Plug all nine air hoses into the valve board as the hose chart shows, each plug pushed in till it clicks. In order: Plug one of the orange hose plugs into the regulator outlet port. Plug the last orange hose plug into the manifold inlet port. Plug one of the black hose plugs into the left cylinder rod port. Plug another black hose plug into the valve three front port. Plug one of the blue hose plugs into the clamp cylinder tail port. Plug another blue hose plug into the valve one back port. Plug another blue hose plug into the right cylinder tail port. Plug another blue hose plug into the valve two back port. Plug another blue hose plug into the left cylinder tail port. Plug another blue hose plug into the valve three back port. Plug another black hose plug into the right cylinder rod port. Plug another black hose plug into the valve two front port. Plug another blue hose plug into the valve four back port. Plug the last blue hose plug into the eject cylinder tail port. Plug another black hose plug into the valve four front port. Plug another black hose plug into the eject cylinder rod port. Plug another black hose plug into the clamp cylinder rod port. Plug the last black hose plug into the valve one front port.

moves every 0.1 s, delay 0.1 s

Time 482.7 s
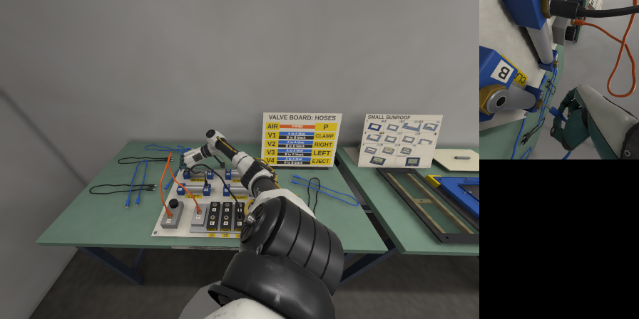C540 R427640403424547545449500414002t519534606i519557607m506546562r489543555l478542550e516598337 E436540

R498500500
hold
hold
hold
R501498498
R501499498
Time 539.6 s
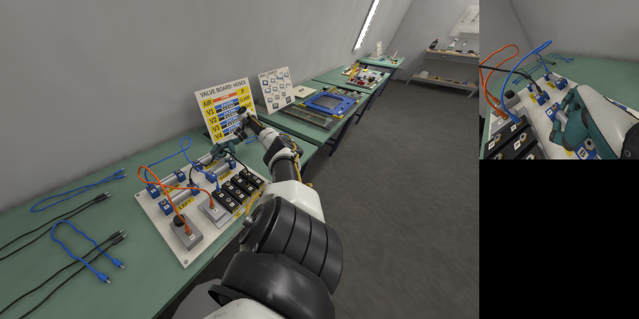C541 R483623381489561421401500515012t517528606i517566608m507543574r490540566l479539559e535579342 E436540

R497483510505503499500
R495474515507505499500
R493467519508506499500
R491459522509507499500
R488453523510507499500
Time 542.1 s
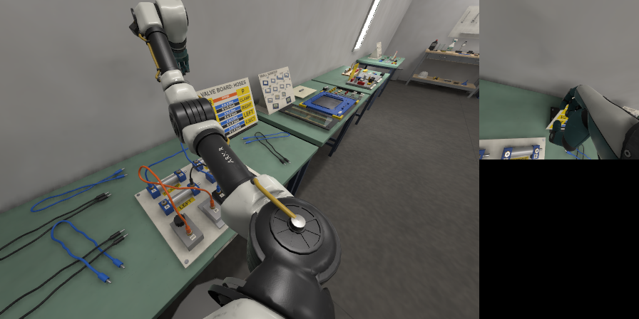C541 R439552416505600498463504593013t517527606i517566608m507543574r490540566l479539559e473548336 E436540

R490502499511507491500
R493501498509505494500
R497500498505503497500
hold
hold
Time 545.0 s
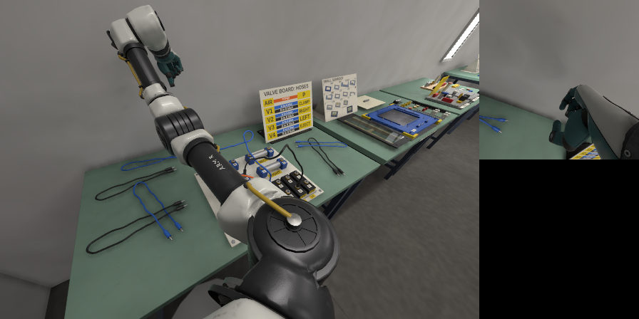C541 R435554417517598512473493596013t517527606i517566608m507543574r490540566l479539559e465553331 E436540

hold
R502497498503501501500
R501497496506502501500
R501501495508503501500
R502509495509503501500
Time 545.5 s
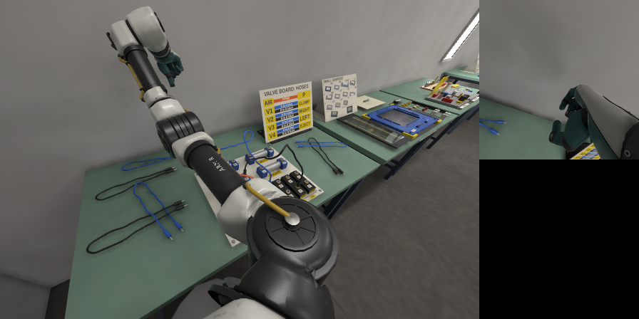C541 R436553417517597516474489596013t517527606i517566608m507543574r490540566l479539559e465557331 E436540

R502529496504502499500
R502548498498502497500
R501559498495502496500
R501560497494501497500
R501561497494500497500
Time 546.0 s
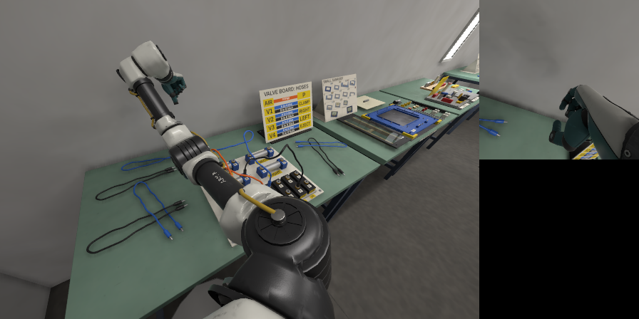C541 R436573416520596519478486596013t517527606i517566608m507543574r490540566l479539559e469575330 E436540

R501560497495499498500
R502560496495498499500
R503559497495498501500
R503559497495498502500
R502555497496498502500
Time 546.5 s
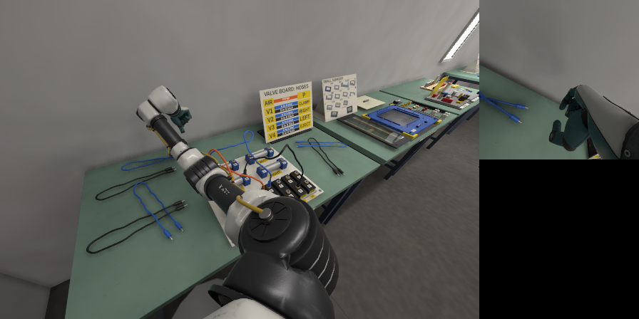C541 R437607415523597509476497597013t517527606i517566608m507543574r490540566l479539559e478591328 E436540

R501547497498498502500
R501539497
R501529497
R500520497
R500509498
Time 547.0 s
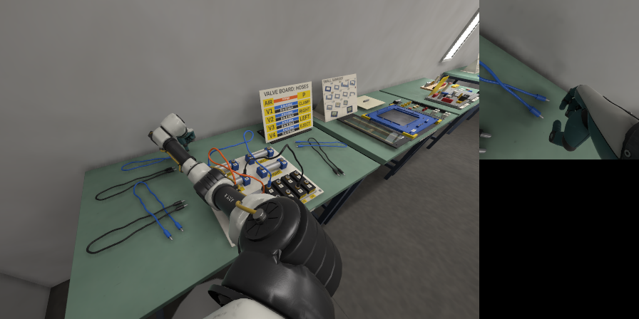C541 R437631414520598506473500596013t517527606i517566608m507543574r490540566l479539559e483600325 E436540

hold
R501498499
hold
hold
hold
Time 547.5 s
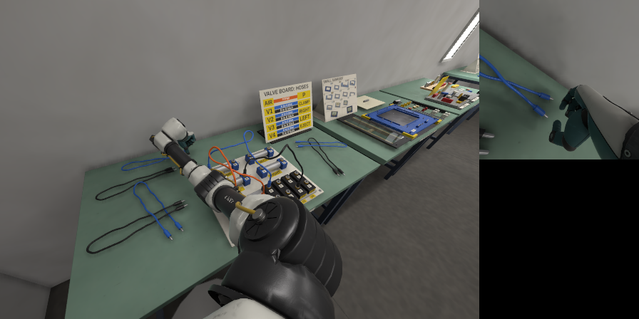C541 R437634414520598506473500596013t517527606i517566608m507543574r490540566l479539559e483601325 E436540

R500497499
R500496499
hold
hold
hold
hold
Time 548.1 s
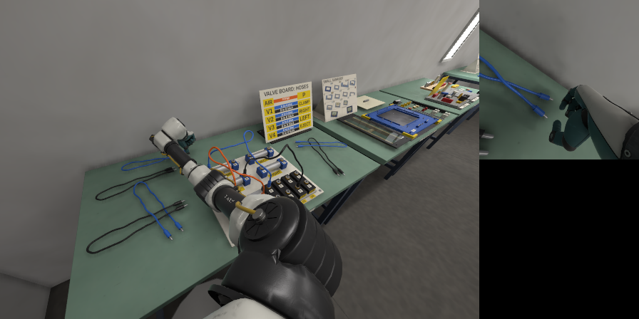C541 R437634414520598506473500596013t517527606i517566608m507543574r490540566l479539559e483601325 E436540

hold
R493506497
R486514495500501499500
R483517494500502499500
R484516495500502499500
R490514496
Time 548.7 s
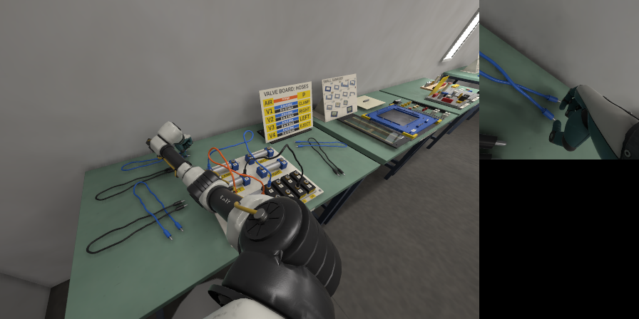C541 R432639413521598505475500597013t517527606i517566608m507543574r490540566l479539559e478599323 E436540

R498510497
R501506498
R501503498
R501502498i500501500
R501502498500500500500
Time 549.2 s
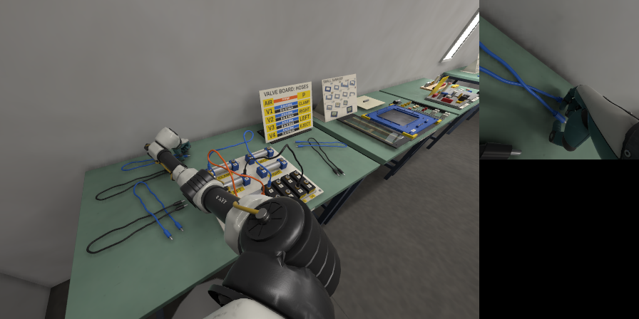C541 R429645412521598505476500597012t517527606i517566607m507543574r490540566l479539559e474598322 E436540

hold
Ri500501501
hold
hold
Ri500501501
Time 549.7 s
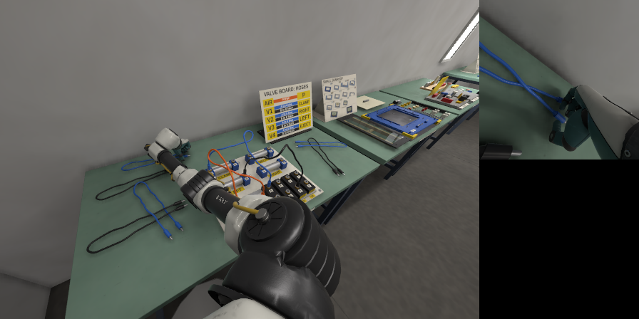C541 R429645413521598506476499597013t517527606i517566607m507543574r490540566l479539559e474598322 E436540

hold
R501502498t500505500i500496501
R501505497
R501508496i501495500
R500508496t500502500i501495500
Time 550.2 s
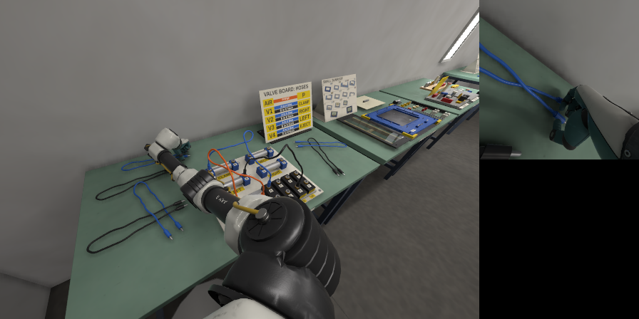C541 R429645413521598507476499597008t517531606i518563608m507543574r490540566l479539559e474598322 E436540

hold
Rt500502500i500496501
Rt500502498i500497499
Rt502511494i502491495m500500498r500500498l500500498
Rt503519489i504484489m500500497r500500497
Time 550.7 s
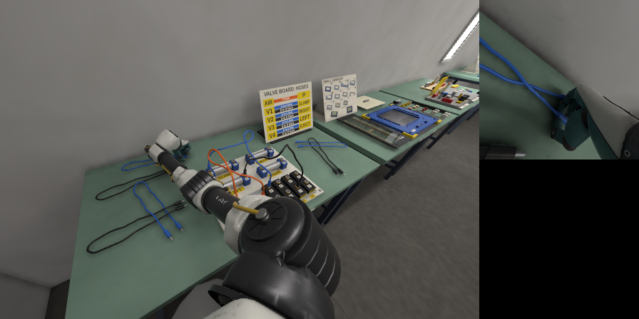C541 R429647412521598506476499597003t517532606i518558607m507543574r490540566l479539559e474598321 E436540

Rt503520488i504482488m500500497r500500497l501500497
Rt502520489i504480488m500500497r500500497
Rm500500497r500500497l501501498
Ri504480487m500500497r500500497l500500498
Rt503520488m500500497r500500497l500500498
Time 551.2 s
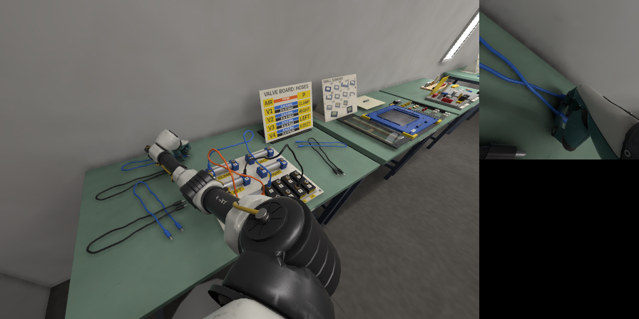C541 R429647412521598506476500597000t518535605i519557607m507543569r490540562l479539556e474598321 E436540

R502499498
R503492500499500500500i504480486m500500497r500501497l500501498
R503483502
R502470501t503518490i504481487m500501498l500501498
R500461498t502514493i503485490m500501498r499501498
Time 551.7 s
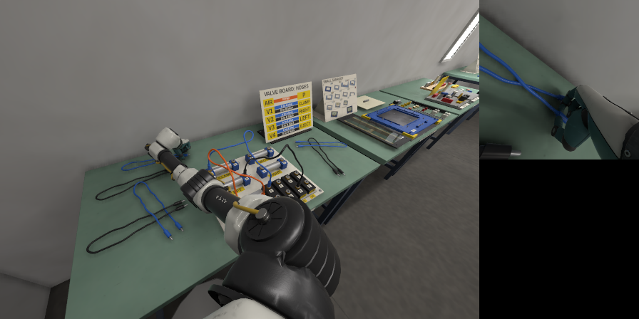C541 R430644413521598505476501597000t518535605i519557608m507543564r490541558l479540552e475597322 E436540

R500454498501501499500t501509495i502489493m500501498l500501498
R499447499502502499500t501508496i502490494m500501498l500501499
R499443500502502499500m500501499r500502499
R499440500503501499500
R499439499503501499500
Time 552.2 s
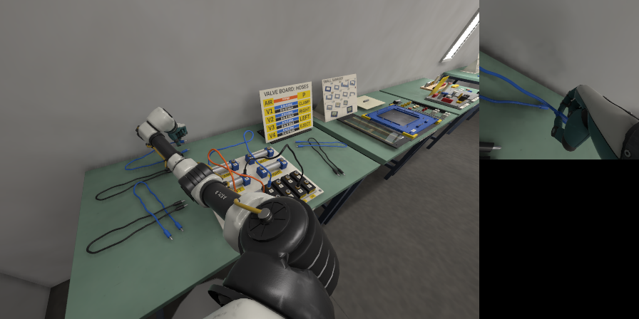C541 R429620413522597507478499597002t518535606i518557608m507545562r490542556l478542550e473592325 E436540

R499440498504502500500
R499439498504501501500
R500440498505501502500
R500444498505500502500
R500449498504500502500
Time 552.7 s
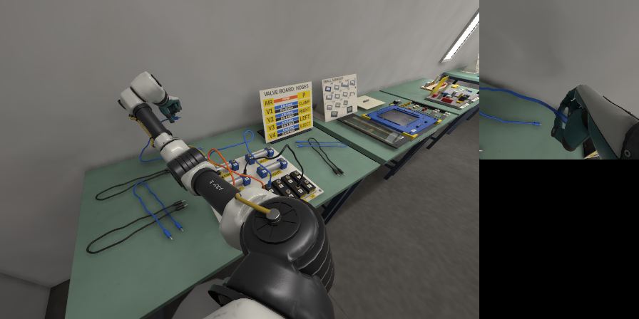C541 R429588413521597513480491598002t518534606i518557608m507545562r490543555l478542550e467580327 E436540

R500459498500499502500t501510495i502489493m500500501
R499472498496498502500t501512494i503487491
R499486498494497501500t502514493i504485490
R499495498494497500500t501510496i502488493
Rt501508496i502490494
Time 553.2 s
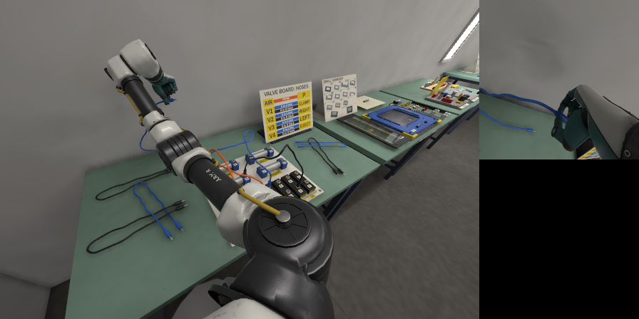C541 R428571413518598512477492597002t517535606i518557608m507545562r490543555l478542550e463567328 E436540

hold
hold
R501498497
hold
hold
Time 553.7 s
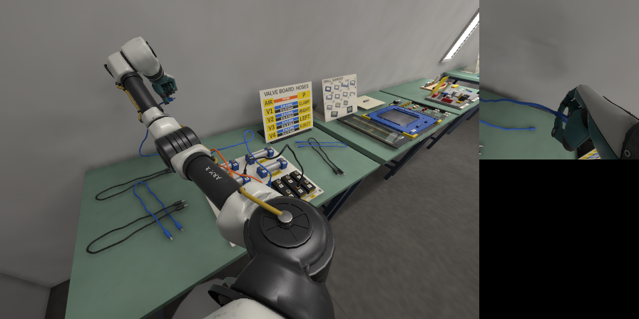C541 R428571413518598509476495597002t517534606i518557608m507545563r490543555l478542550e463565328 E436540

hold
B500500499
B500497489
B501491473
B501486457
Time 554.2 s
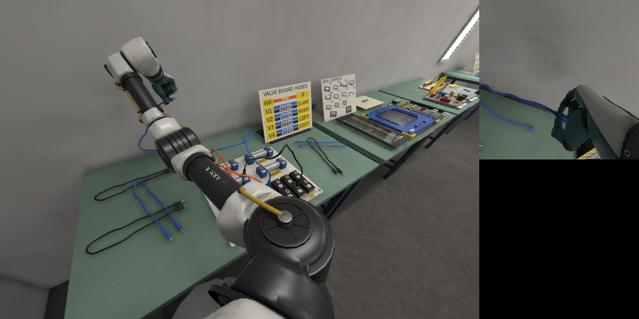C541 R428571413518598510476495597002t517534606i518557608m507545563r490543555l478542550e464565329 E436540

B501482444
B501480438
B501480438
B501482445
B501486455
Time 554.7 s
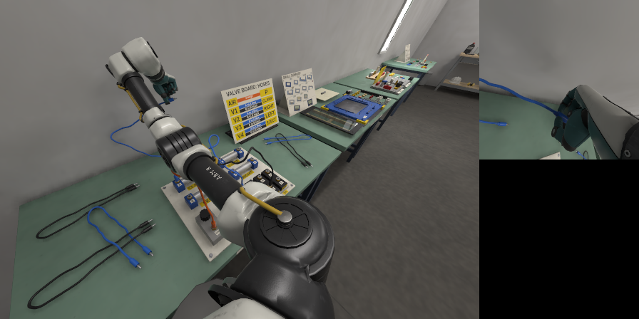C541 R428571413518598509476495597002t517534606i518557608m507545563r490543555l478542550e463565328 E436540

B501491472
B500496488
hold
hold
R501498499
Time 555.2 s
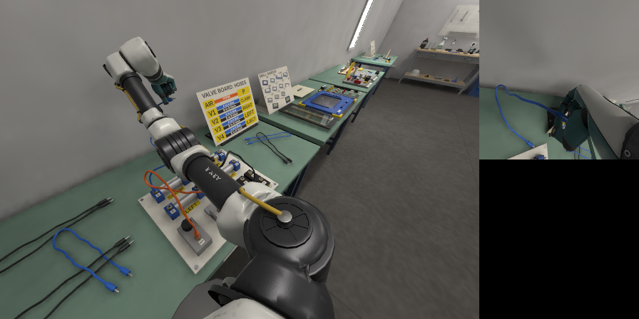C541 R427571412518598509476495597002t517534606i518557608m507545563r490543555l478542550e463566327 E436540

hold
hold
hold
hold
hold
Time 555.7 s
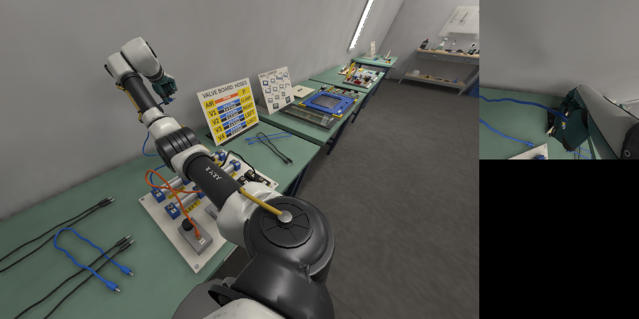C541 R428571413518598509476495597002t517534606i518557608m507545563r490543555l478542550e463565328 E436540

hold
hold
hold
hold
hold
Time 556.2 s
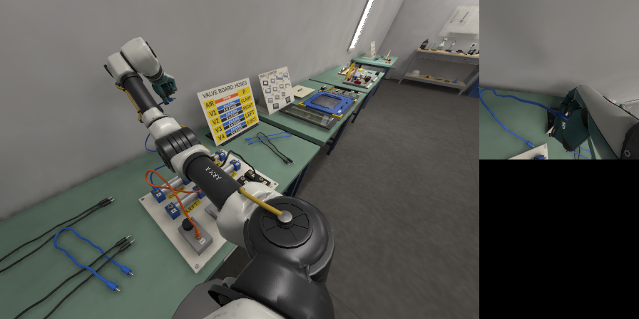C541 R428571413518598509476495597002t517534606i518557608m507545563r490543555l478542550e463565328 E436540

hold
Rt502508497
hold
hold
hold
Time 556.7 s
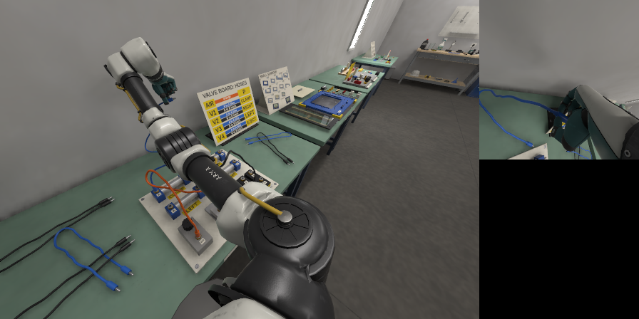C541 R428571413518598509476495597002t518534606i519557607m507545563r490543555l478542550e463565328 E436540

hold
R505496499496498501500
R511495499492495501500
R516492499488492502500t501510495i502489493
R519491498485489504500t501509496i502490494
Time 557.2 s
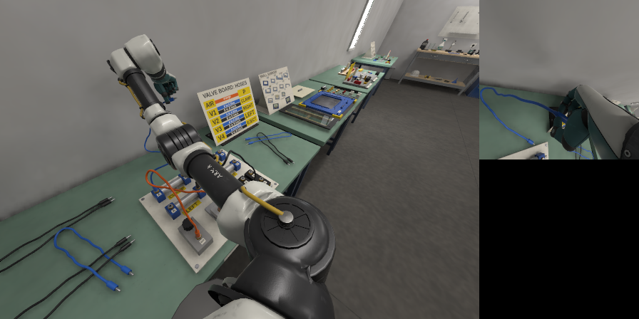C541 R430570413517598504473501596002t518534606i519557607m507545563r490543555l478542550e465563330 E436540

R524490498483486506500t501510495i502489493
R527490498482483508500t502513494i503487492
R529490498484481511500t502515492i503485490
R528491497486480514500t502517491i504484488
R528493496488480517500t502519489i504482486
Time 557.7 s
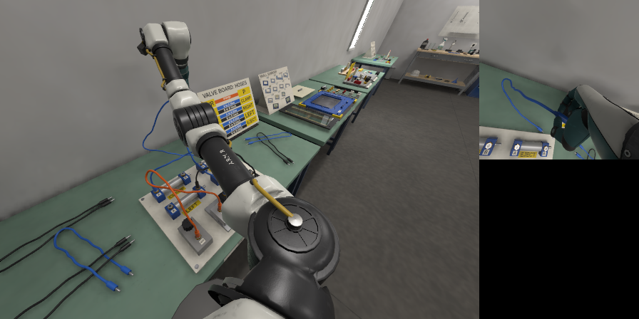C541 R441567412508597478446523581002t518534606i519556607m507545563r490543555l478542550e475551338 E436540

R527495495490480520500t502521488i504480485
R526499496492482522500
R524503495494484523500
R523508493495486523500t502520489
R522512492495488522500
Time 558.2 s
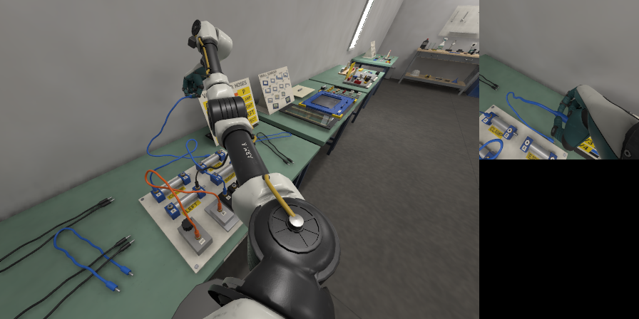C541 R454566411485591461415509553001t518535606i519557608m507545563r490543555l478542550e495551346 E436540

R520517491495490520500
R516522489494493516500
R513527486492496511500
R512532484490498507500
R513531481488499504500
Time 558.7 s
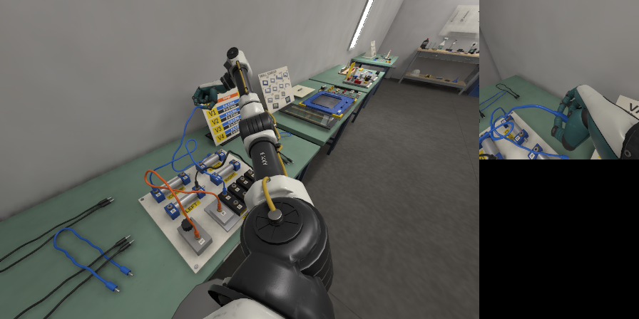C541 R462576406466578448409485538001t518535606i519557608m507545563r490543555l478542550e516564348 E436540

R515528477486498501500
R517525472483497499500
R518524468481496499500
R518523465481494499500
R517525464482493500500
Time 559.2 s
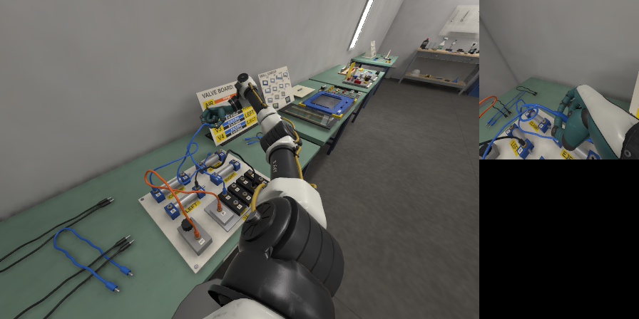C541 R470590394467560427407493536001t518535606i519557608m507545563r490543555l478542550e533569345 E436540

R514534465484493502500
R510543468487495503500
R504548476492498501500
R501547482497499499500t503518490i504481485
R498535479499497499500t502513494i503484489m500500499l500501500
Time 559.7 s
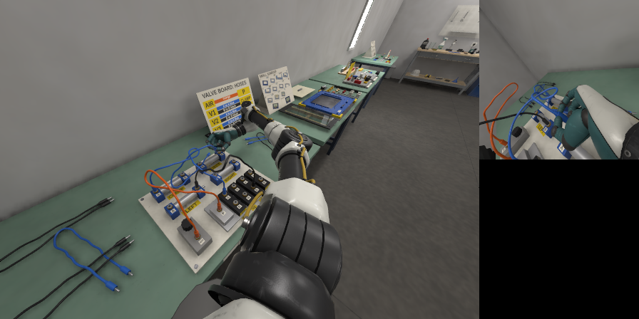C541 R476610378473538412404499528001t518535606i519557608m507545563r490543555l478542550e540574342 E436540

R497521472498494500500t501509496i502488492
R497508472497494500500t501508496i502489492
R498501477498495500500t501508497i502490493
R500498487i499490493m500500501
Rt501511495i496491496
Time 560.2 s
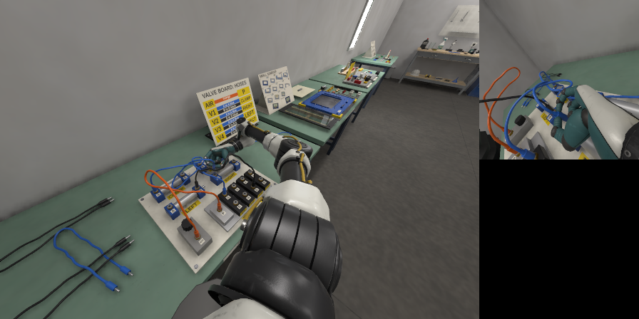C541 R475621366481535408402500520002t518534606i525556607m507545562r490543555l478543550e543579340 E436540

hold
hold
hold
Ri500489493l501499500
hold
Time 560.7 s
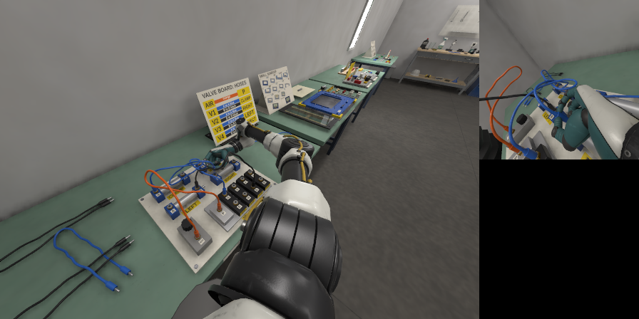C541 R476621366481535408402500520002t517534607i521556608m507545563r490543555l478543550e543578340 E436540

hold
hold
R501504496
R502509495
R502510496
